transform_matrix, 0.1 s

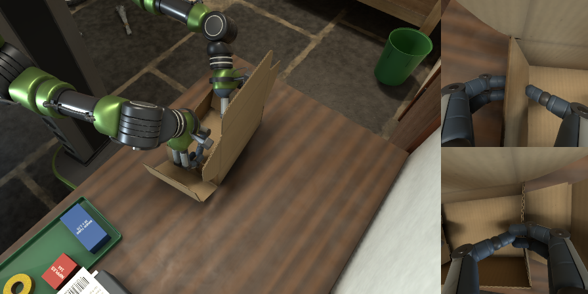R 555 -79 59, 25 8 -97, 1 -100 -8, 0, tips 0 -8 128, 12 1 127, -12 2 128. L 574 125 26, 59 -1 -81, 0 -100 1, 24, tips 0 24 126, 12 -18 129, -12 -18 129. Base. Camera 799 -376 745, -27 44 -86, 85 53 1
right matrix: 0.969 0.010 0.248 0.555 -0.011 -0.997 0.083 -0.079 0.248 -0.083 -0.965 0.059; gripper: 0.000; thumb: 0.000 -0.008 0.128; index: 0.012 0.001 0.127; middle: -0.012 0.002 0.128
left matrix: 0.810 0.001 0.587 0.574 0.008 -1.000 -0.010 0.125 0.586 0.013 -0.810 0.026; gripper: 0.024; thumb: 0.000 0.024 0.126; index: 0.012 -0.018 0.129; middle: -0.012 -0.018 0.129
base: 0.000 0.000 0.000

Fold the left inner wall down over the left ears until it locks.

right matrix: 0.970 0.010 0.242 0.553 -0.012 -0.996 0.087 -0.079 0.242 -0.087 -0.966 0.052; thumb: 0.000 -0.007 0.127; index: 0.012 0.004 0.130; middle: -0.012 0.005 0.130
left matrix: 0.811 0.002 0.585 0.574 0.009 -1.000 -0.009 0.125 0.585 0.013 -0.811 0.024; gripper: 0.007; thumb: 0.000 0.015 0.122; index: 0.012 -0.006 0.123; middle: -0.012 -0.006 0.123
